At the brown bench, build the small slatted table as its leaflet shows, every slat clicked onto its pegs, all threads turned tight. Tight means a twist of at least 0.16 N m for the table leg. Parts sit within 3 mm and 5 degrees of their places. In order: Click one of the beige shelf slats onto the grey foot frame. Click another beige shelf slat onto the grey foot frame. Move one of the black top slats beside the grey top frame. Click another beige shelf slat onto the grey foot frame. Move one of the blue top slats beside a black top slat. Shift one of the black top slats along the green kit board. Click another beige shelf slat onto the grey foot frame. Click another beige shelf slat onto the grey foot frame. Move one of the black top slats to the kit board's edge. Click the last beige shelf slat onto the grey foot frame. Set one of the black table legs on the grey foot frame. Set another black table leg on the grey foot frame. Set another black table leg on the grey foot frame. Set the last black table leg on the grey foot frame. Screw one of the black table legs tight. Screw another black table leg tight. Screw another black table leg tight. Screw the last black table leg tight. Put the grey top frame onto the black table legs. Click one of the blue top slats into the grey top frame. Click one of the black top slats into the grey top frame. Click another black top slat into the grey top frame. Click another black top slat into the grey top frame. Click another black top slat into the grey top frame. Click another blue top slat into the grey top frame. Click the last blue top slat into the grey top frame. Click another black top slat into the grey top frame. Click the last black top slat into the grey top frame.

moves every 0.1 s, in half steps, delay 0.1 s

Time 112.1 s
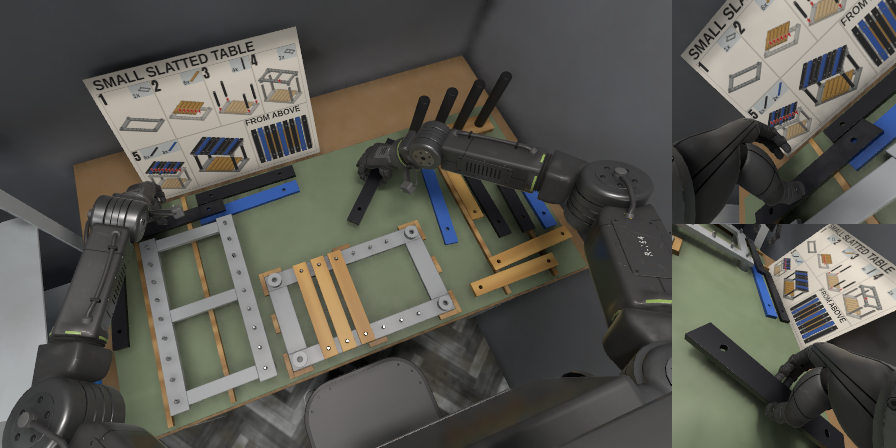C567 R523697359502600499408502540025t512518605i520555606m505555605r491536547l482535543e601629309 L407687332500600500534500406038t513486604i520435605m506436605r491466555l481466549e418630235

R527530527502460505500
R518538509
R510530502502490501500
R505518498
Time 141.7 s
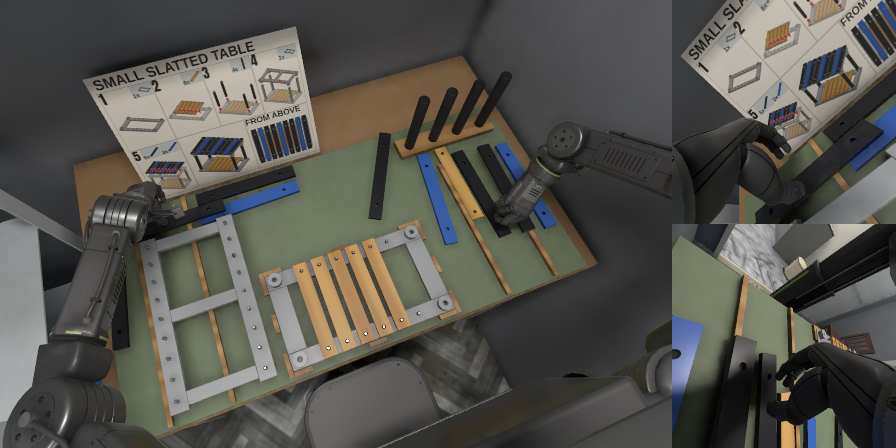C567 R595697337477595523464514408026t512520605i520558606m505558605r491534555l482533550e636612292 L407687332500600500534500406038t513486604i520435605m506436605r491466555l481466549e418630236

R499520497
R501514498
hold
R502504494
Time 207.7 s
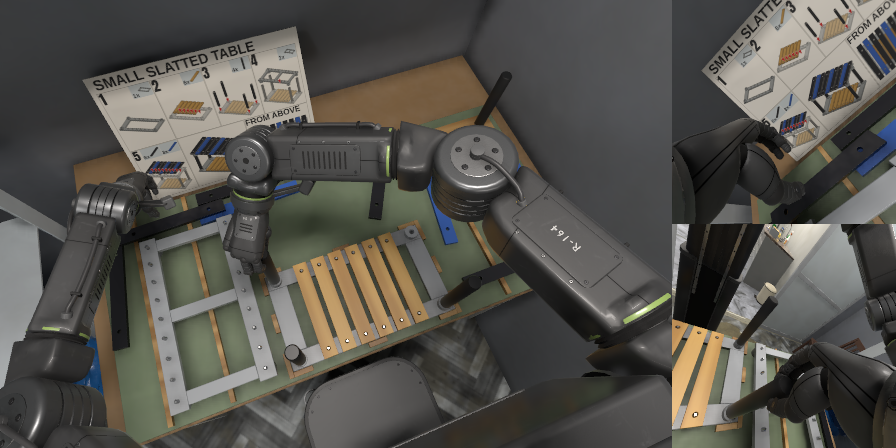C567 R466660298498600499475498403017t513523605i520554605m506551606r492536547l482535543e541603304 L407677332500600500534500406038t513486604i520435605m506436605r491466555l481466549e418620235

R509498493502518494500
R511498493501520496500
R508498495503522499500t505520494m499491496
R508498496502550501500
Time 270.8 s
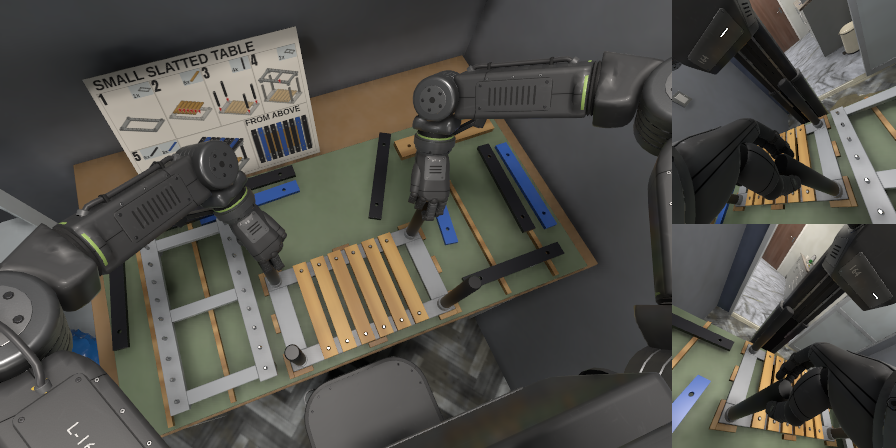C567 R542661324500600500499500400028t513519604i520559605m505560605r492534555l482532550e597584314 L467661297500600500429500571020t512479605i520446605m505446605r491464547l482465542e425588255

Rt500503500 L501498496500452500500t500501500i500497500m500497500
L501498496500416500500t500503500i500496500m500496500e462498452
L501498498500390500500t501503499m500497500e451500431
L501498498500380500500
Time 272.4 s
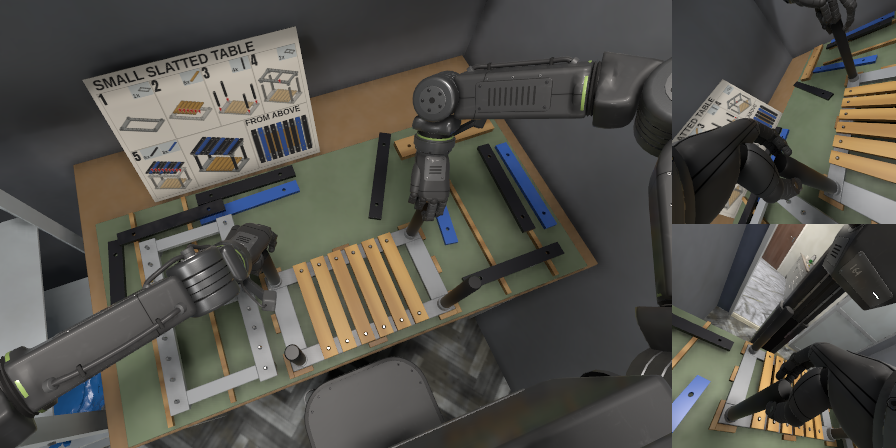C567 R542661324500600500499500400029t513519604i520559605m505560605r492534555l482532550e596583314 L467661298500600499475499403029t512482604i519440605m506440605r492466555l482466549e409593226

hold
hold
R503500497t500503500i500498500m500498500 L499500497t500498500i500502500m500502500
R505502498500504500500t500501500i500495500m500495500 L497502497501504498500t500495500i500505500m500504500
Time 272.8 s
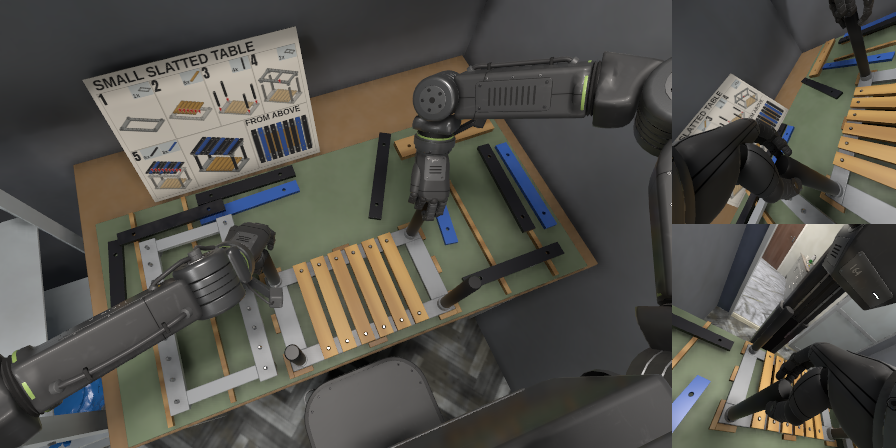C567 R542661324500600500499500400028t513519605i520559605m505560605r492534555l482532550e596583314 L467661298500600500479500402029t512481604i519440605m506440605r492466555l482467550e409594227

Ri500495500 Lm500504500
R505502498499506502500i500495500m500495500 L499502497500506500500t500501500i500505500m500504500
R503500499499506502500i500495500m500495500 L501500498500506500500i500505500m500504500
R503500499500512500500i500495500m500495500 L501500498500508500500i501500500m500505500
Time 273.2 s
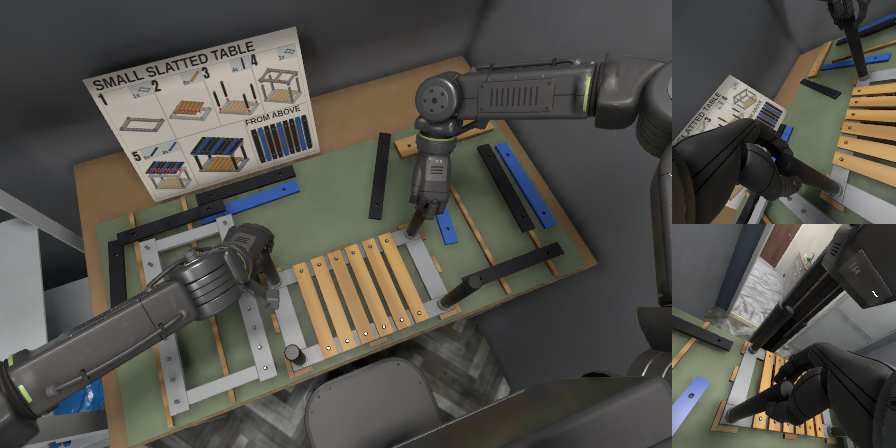C567 R543661324500600500497500400023t512518605i520553605m505554605r492534555l482532550e597584314 L466661298500600500477500403022t513480605i520445606m506445605r492466555l482467550e409594226

R501500498500544500500i500495500m500495500 L501500496500508500500i500499500m500505500
R499500496500582500500t501507499i500497499m500497499 L501498496500512500500t500495499i500504499m500502499
R499498497500612500500t502519495i499493497m500492496r500500498l500501499e593522472 L503498497500524500500t501486497i499509498m499505497r500500498l501500498
R499498497500624500500t503529490i498489495m500488493l501500498e607532462 L503498497500536500500t502478493i498513496m499509495
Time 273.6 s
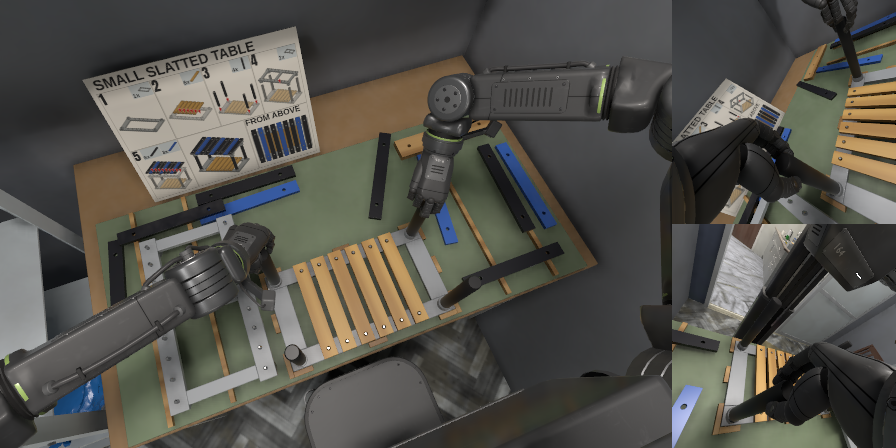C567 R543661324500600500469500405019t512519605i520550605m505552606r492534555l482532550e602584313 L466661298500600500471500404020t513479604i520446606m506447605r492466555l482467550e408594226

R499498497500626500500t504531488i497487495m499486493r500500497l501500498 L503498497500546500500t503475491i498515494m499512494r500500497
R499498497501626503500t504531488i497486495m499485493l501500498 L503498497500548500500t502481494i498512496m500508497l501500498
R499498497501628503500i497486494r500500498l501500498 L503498499500548500500r500500498
R499498497501626503500m500484492r500500498l500500498e572500454 L503498497502548501500r500500498l500500498
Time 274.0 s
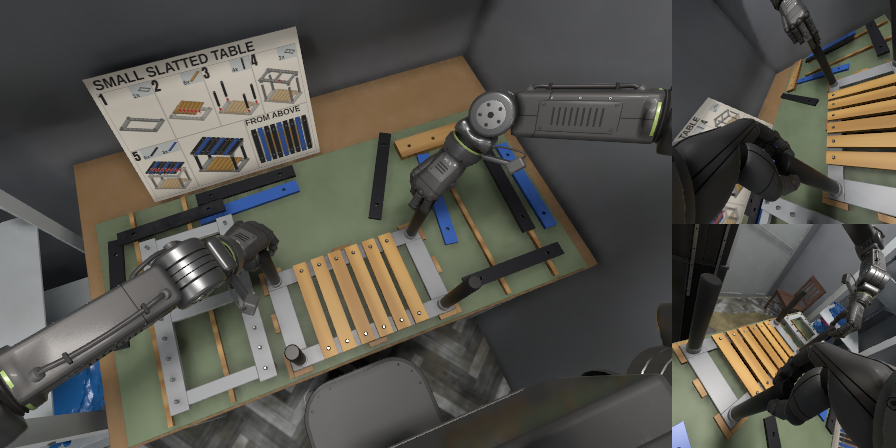C567 R542661324501600500415501448017t512522604i521549605m505552605r492534552l483533547e618588307 L467661298500600499448500414017t512477604i520447605m505448605r492466552l483467547e408591225

R500498500501622503500r500500498l500500498 L503498497502546501500r500500498l500500498e505484515
R501498498501614503500e538506471 L505498498500546500500t502479493i498514495m500510496r500500498
R499498497501602503500t508530488r500500498l500501498e533518478 L505498498500544500500t502476491i498515494m500511495r500500498l500499498
R499498497501594504500 L505498498500546500500t501474489i497517493m500512494r500500498
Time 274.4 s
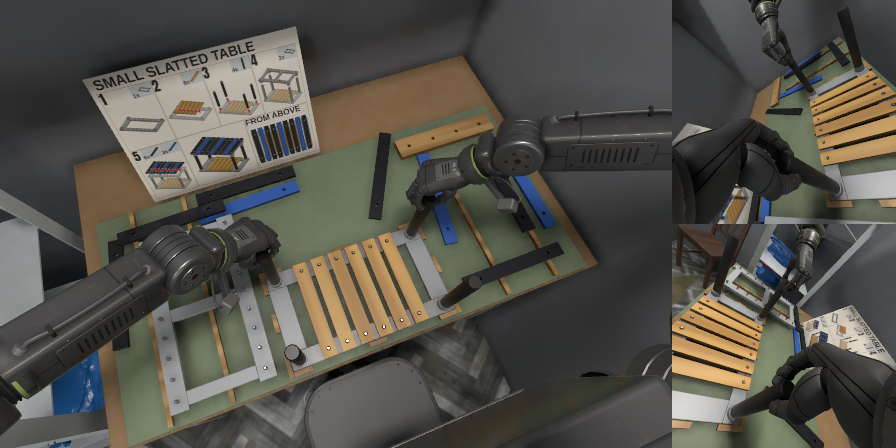C567 R542661324502600500401502514016t509522604i521548605m509553605r492534550l482533545e628586300 L467661298500600500428500431017t514477604i520446606m505449605r492466550l482467545e409589227

R501496498501588503500t509530488i496488495m495482491r500501498 L506498496500548500500i497516494r500499498
R501496498501586503500 L504498495500550500500t499473489m499510495l500499499
R500496500502584501500 L505498493500552500500
R502496501504584501500t510530488m495481491r499501499l500501499 L505498493500552500500
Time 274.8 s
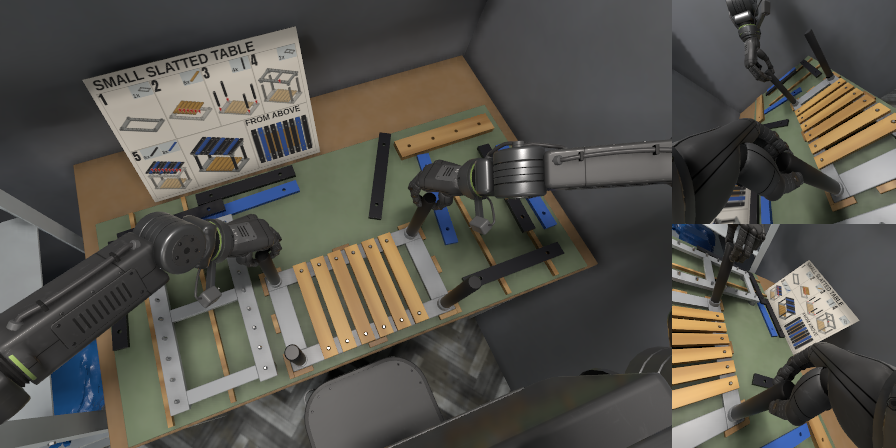C567 R542661324501600499420501560017t510522604i520549605m509553605r492534548l482534543e631592298 L467661299500600500412500452017t517477604i519446605m504450604r492465548l482466543e410591229

R503496499502584501500 L506498494500552500500t496474489i499517493r500499499
R503496499502584501500e451506535 L506498494500550500500
R501496496502584501500 L505498493500550500500t494474490m501508496
R501496496503582499500i498485494m498483492r500501500e428490546 L505498493500550500500t493473489i498516494r499499499
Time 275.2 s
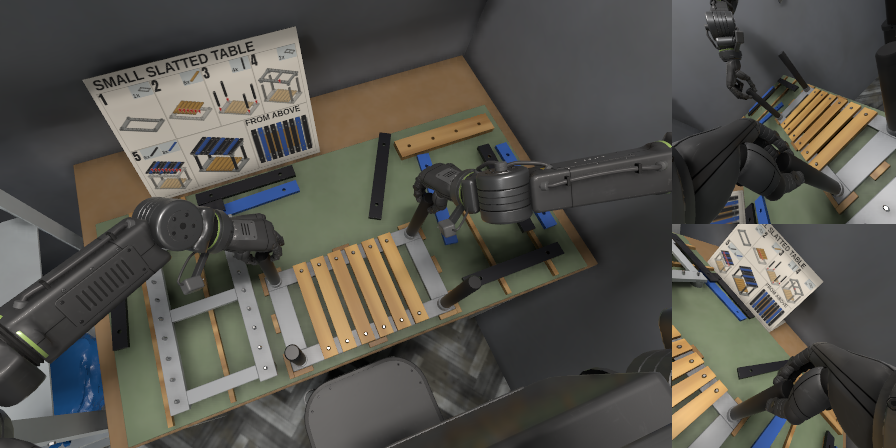C567 R542661325500600499456501590017t514522605i519550605m506552606r491535547l482535543e627595302 L467661299500600500402500478016t519477604i520447605m504452604r492465547l482465543e411594233

R501496496503572499500e430478541 L505498493500546500500e516508533
R501496496501556498500i497486494m497482491e434464536 L505498491500536500500t491473489e513500528
R501496496501540498500t509530488i496488495m496481490e441452528 L503498491500526500500e513500524
R503496497501532498500e445446523 L503498491499520502500t490473489m501506497e507502517
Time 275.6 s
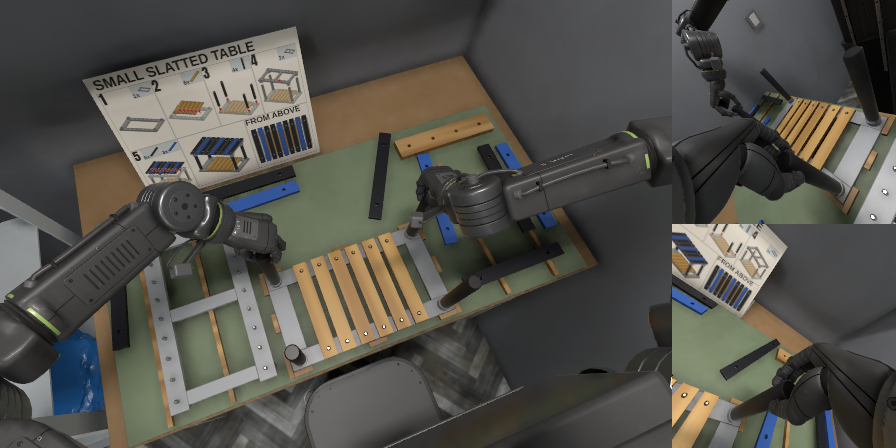C567 R541661325500600500493500600016t510522604i520548605m503552606r491536547l482535543e616592308 L467661299501600501400501501016t518477604i521446605m504452604r491464547l482465543e413595237

R503496497500530500500t511530488m501483491e443446517 L503498491499518502500
R503496497500530500500m496481489e446448514 L503498491499518502500
R502496494502524501500e454460511 L504498489497516501500t488473489m500505497
Rt513531487
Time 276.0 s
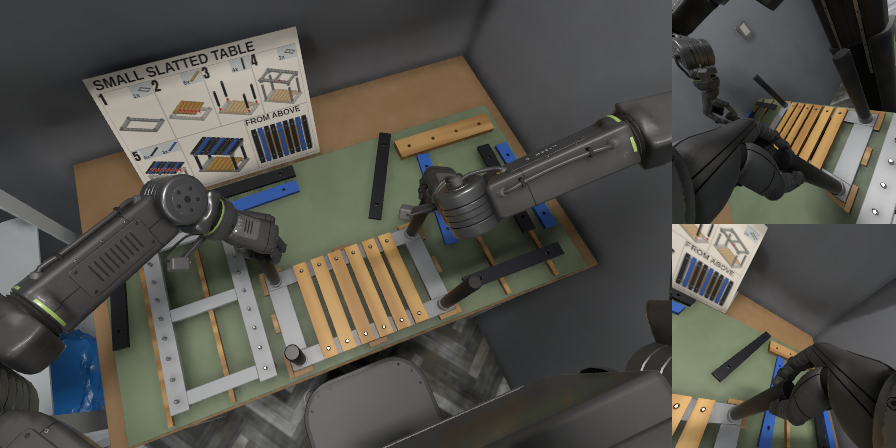C567 R542661325500600500509500600016t509522604i520548605m506553606r491536547l482535543e608584311 L467661299500600501401500511015t518477604i521446605m505453604r491464547l482465543e414595239

R504496495i497487494m499482490
Lt511477491i496519494m500510495
Rm501484492 Lt513486495
Ri497485494m503487494 L495498490i497517494
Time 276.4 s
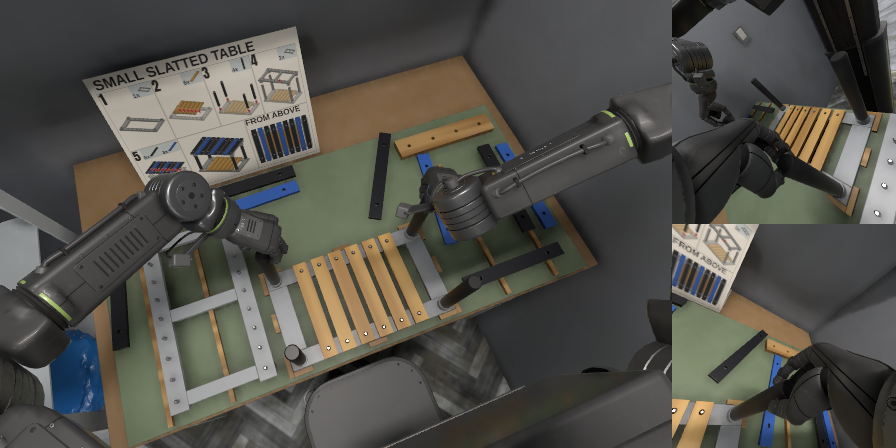C567 R542661325499600500513500599015t511522604i520549605m501551604r491536547l482535543e605581312 L468661299501600500401501514000t501462598i519450605m505455603r491464547l482465543e415596241

R501496496501500498500t509522493i498489496m502491496 Lt513486495
R501494496501496498500t502507499i499497499m498497499 L494496487502496501500t512494499i499510496m500502498r500500501l500500501
R501494496501494498500t499500500i499500500m498500500e501486498 L495496485502492501500t509507504i501498499m500492502r500501503l501501505
R502494494500490500500t499499500i499501500m499501500 L495496485501488503500t508516505i501491500m500485503r500502507l501501506
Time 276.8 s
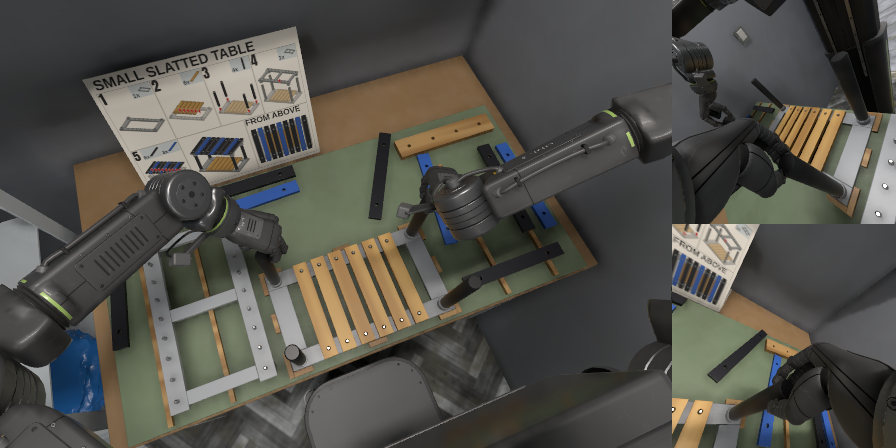C567 R542661325500600500512500599018t512520605i521550606m502551605r491536547l482535543e605581312 L468661299501600500401501513000t502464599i519450606m505455603r491464547l482465544e415596241

R502494494500482500500t499499499i499502499m499502499 L495496485499480502500t509518504i501491499m500485502r500501504l500501505
R500496494500450500500t499499499i500502499m498503499 L495498490499448502500t513515503i500492500m500492501l500501503
R499498496500418500500t500496499i500507499m499506500r500500501l500500501e579516469 L498498493500424500500t514509501i500497500r500500502
R499500497500394500500t501499500i499508500m502506501l500499503e606542455 L501498498500432500500t506502501
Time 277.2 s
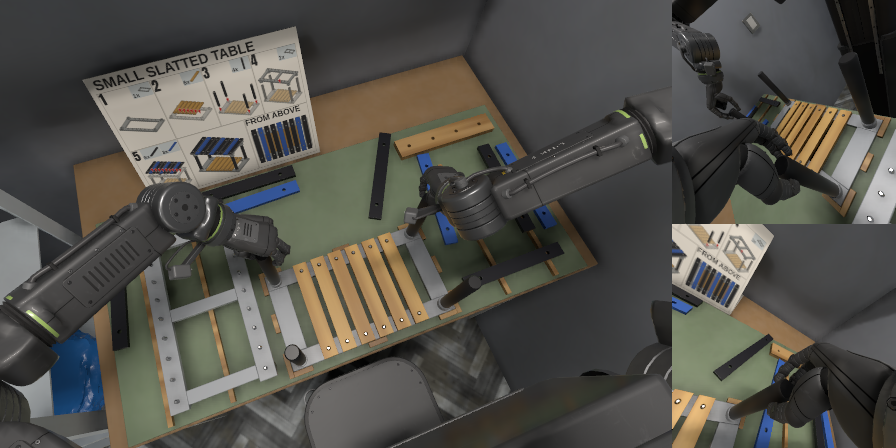C567 R542661325500600500496500600023t511518604i520554605m500554604r491536547l482535543e607579311 L467661297500600500400500496031t512483604i520440605m505440605r491465552l482467550e413595237

R501498498500386500500i499506500r500498505l500498505e611556447 Lt500498500i500501500
R502498501500382500500t501502500i500501500m503502500r500499503l500499503e601554445 Lt497496500r500500501
R502498501501390503500m503501500r500498504e575544453
R499498502503422503500t501501500r500499503l501500501
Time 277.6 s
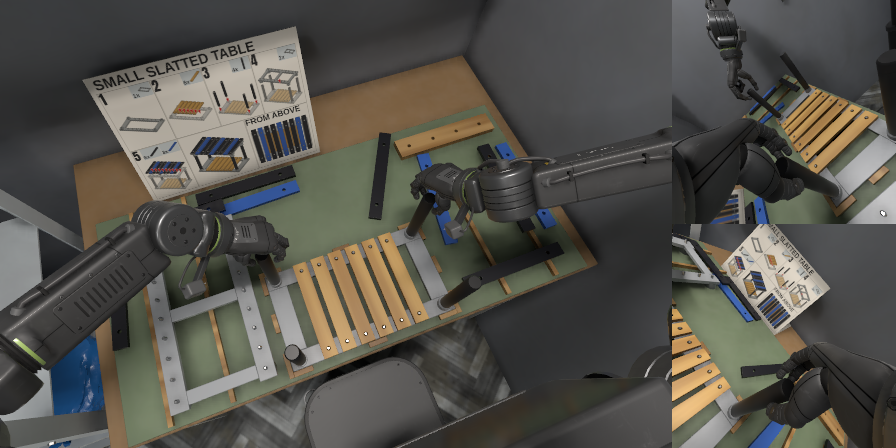C567 R542661324502600499437502577029t512518604i520560605m503559605r491534551l481533547e624586303 L468661297500600500404500473030t514482605i520440605m505440606r491466555l482467550e411594232

R500496500 Lr500500501
R501496498501486503500r500500502l500500501
Rl500500501
Rl500500501
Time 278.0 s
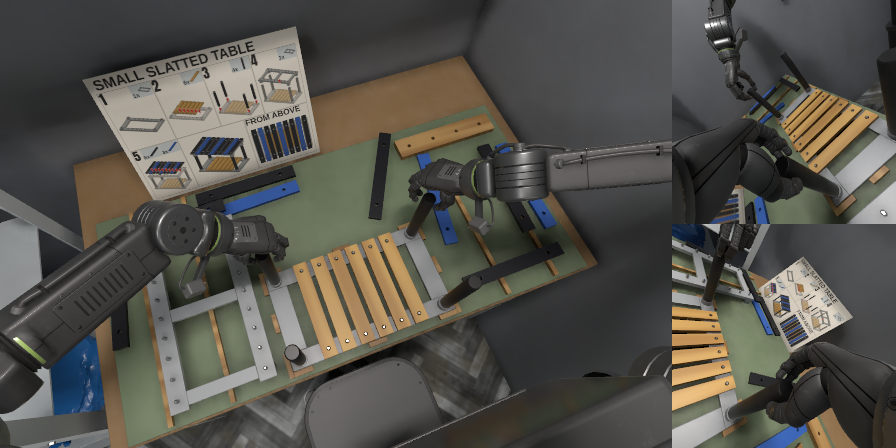C567 R542660325500600501419500559028t512519604i520560605m505559605r492533554l482533548e630589299 L467661297500600500404500473029t513482605i520441605m505440606r491466555l482467550e411594232

R501500498l500500501 Lm500501500
Rl500500501 L502500501t500495500i500504500m500506500
Rr500500501 L501502503502502501500
Rl501500501 L499502502502504501500t500499500i500504500m500506500
L500502500502506501500i500504500m500506500
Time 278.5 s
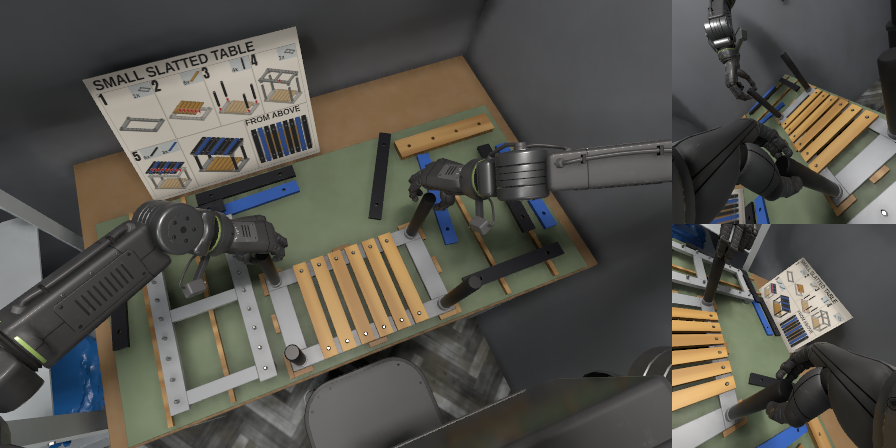C567 R542661325500600500419500559028t512519604i520560605m505559605r492533555l482533549e630589299 L467661298500600500404500473024t513480605i520443605m505445606r491466555l482467550e411594232

L501500498500506500500i500504500m500506499
L501500498500506500500i500505500m500500499
L501500498500516500500t499498499i500501500m500502499
L501500498500532500500t500486496i499504498m499507497r500500499l500500499
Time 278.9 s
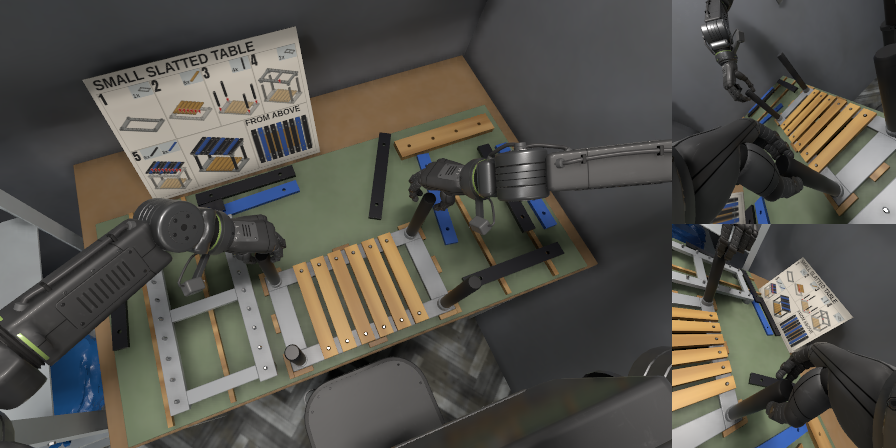C567 R542661325500600500419500559028t513519604i520560605m505559605r492533556l482533550e630589299 L468661298500600500403500476021t514481605i520447606m506448606r491466555l482467550e411594233

L501500498500544500500t501477494i499508497m499511496r500500497l501500498e515502535
L501498498500552500500t501478493i499510496m499511495
L503498497500554500500r500500498l501500498
L503498497500554500500t499478493i498511496m500511495r500500498l501500498
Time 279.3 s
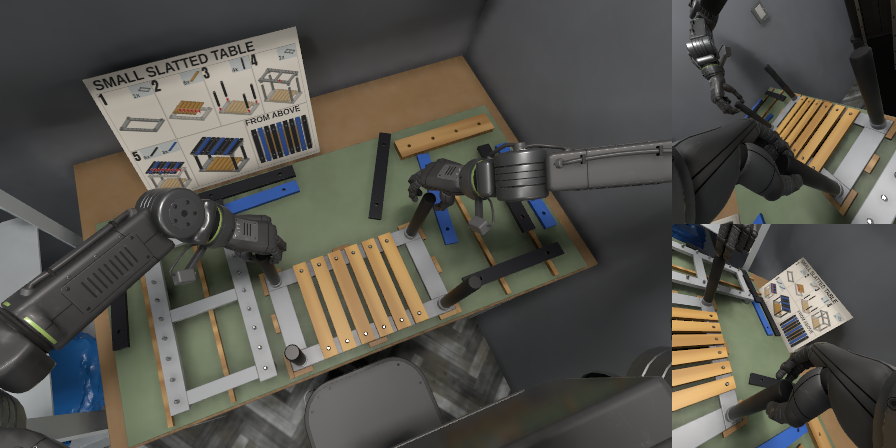C567 R542661325500600500419500559028t513519604i520560605m505559605r492533556l482533550e630589299 L467661298500600500400500497018t515478604i520447605m504450605r491466553l482467548e413595237

L504498495500544500500t497475491i498513495m500512494r500500498
L502498494500528500500t496472489i498514495r500500498l500500498
Lt494471488m500511494r500500498l500500498
Li497514495r500500498
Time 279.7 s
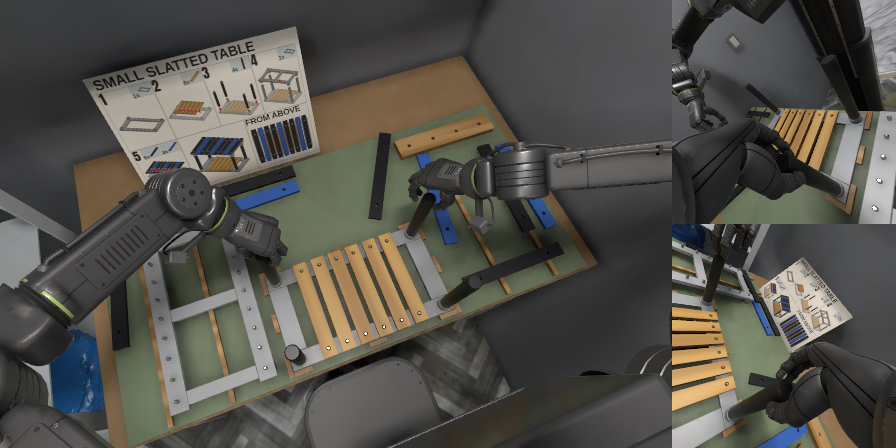C567 R542661325500600500419500559028t513519604i520560605m505559605r492533556l482533550e630589299 L468661298500600500403500522016t519478604i521448605m504452605r492466551l483467546e415596242

Lt493472489m501512494r500499498l500499498
hold
L503498497499504502500t492472489i498515494r500499498
L501498496499516502500
L501498496499530502500t491472489r500499499l500499499
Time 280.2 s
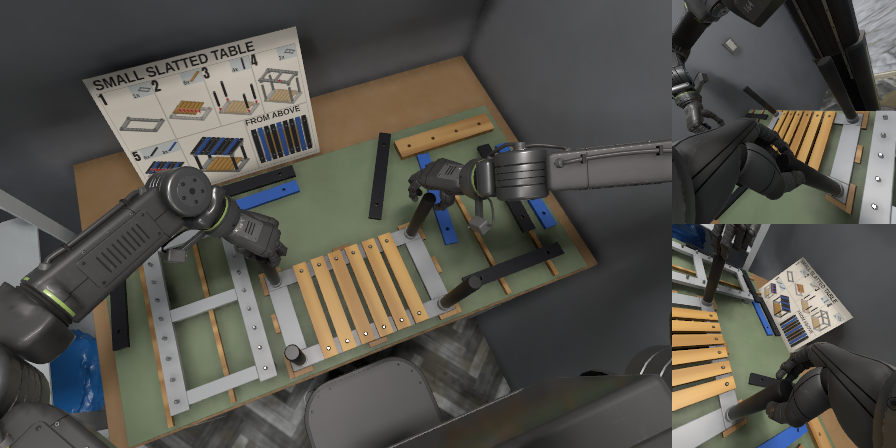C567 R542661325500600500419500559028t513519604i520560605m505559605r492533556l482533550e630589299 L468661298500600500403500525015t519477604i520447605m503452605r492465548l482466544e416596242

L502498494500540500500e519502530
L502498494500544500500t489473488e523490536
L502498494500546500500e526478539
L503498492500548500500t485473488l500499500e527476542
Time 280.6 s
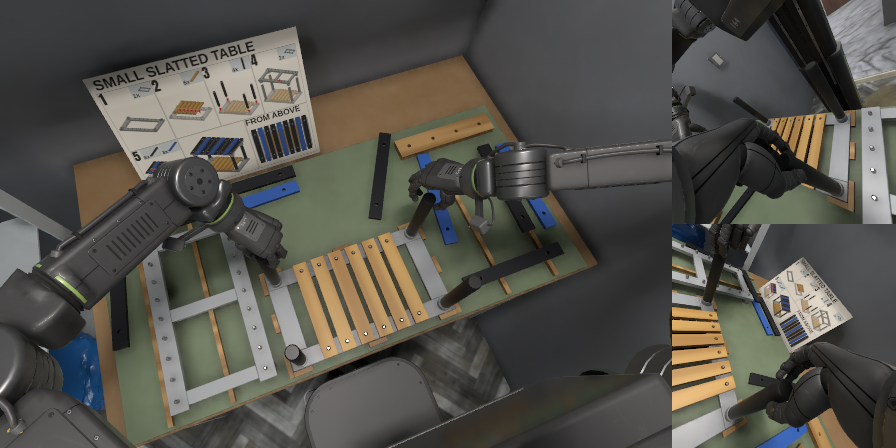C567 R542661325500600500419500559028t513519604i520560605m505559605r492533556l482533550e630589299 L468661298500600500409500542014t521477604i520447605m503453604r492464547l482465543e418596246

L501498492499548502500e532476541
L501498492499544502500e531478539
L501498492499532502500t484473488i498517494m502507496e524480528
hold
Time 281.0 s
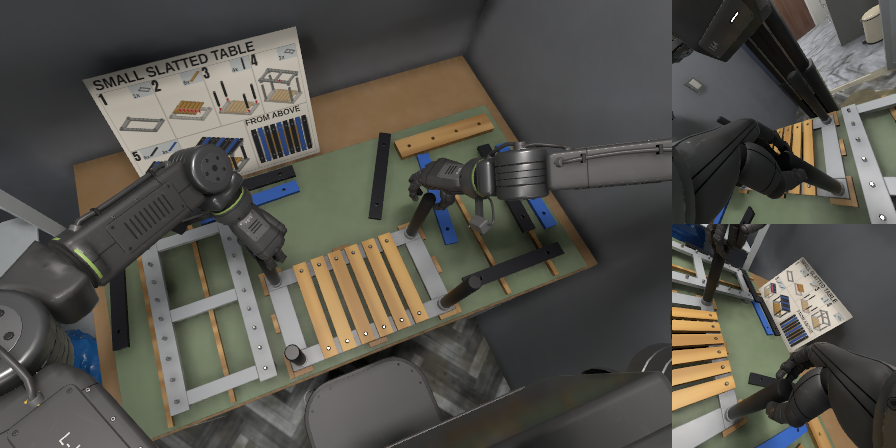C567 R542661325500600500419500559028t513519604i520560605m505559605r492533556l482533550e630589299 L468661298500600500423500564013t522477604i520446605m503455604r492464547l482465543e422592252

hold
Lt511480492i497516494m499509495
Lt513486496i497514495
Lt513486496m498511495
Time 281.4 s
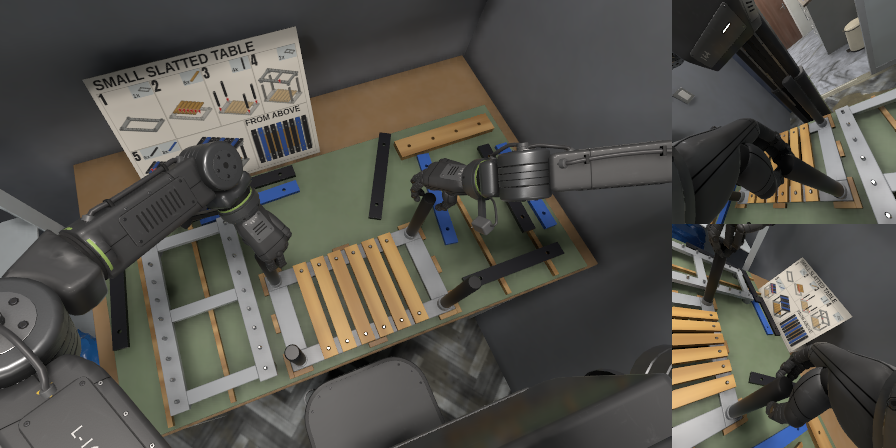C567 R543661325500600500419500559028t513519604i520560605m505559605r492533556l482533550e630589299 L469661298500600500428500569000t501462598i520452604m506456603r492464547l482465543e424591254

L489498496500498500500t512490497i497511496m498508496l500501501
L486496491502494501500t510502502i499502499m498499499r500501503l500500502e496490494
L486496491502490501500t507515505i500493500m499488501r500503505l501502505e493492491
L486498491502486501500t507518505i501490500m500485501r500501504l501502506e493490491
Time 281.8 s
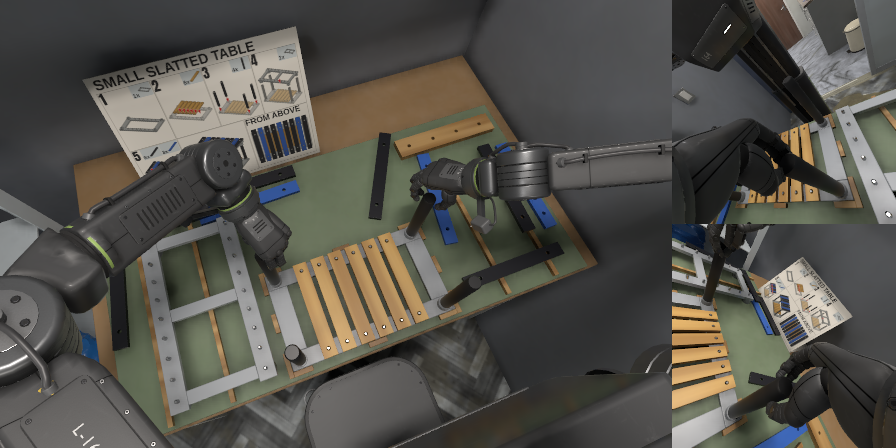C567 R543661325500600500419500559028t513519604i520560605m505559605r492533556l482533550e630589299 L469661298500600500428500569000t503463599i519450605m505455604r492465548l481465544e424590254

L488498493500466500500t512520505i500490500r500500503e484492479
L492500493500434500500t514514502i500495500r500500502l500501502
L499498497500406500500t512507500i500499500l500500501
L503498499502390501500t502500500r500500502e453492430
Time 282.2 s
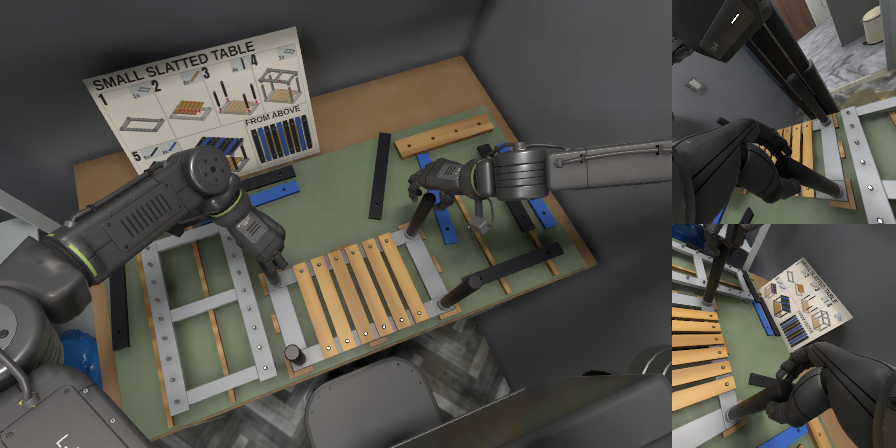C567 R542661325500600500419500558029t513519604i520560605m505559605r492533556l482533550e630589299 L467661297500600500417500556031t513483605i520440605m505441605r492466553l482467549e422589251

L502498501500386500500t497496500
L500498500501386498500
L500498500501408496500r500500501
L501498498501444496500
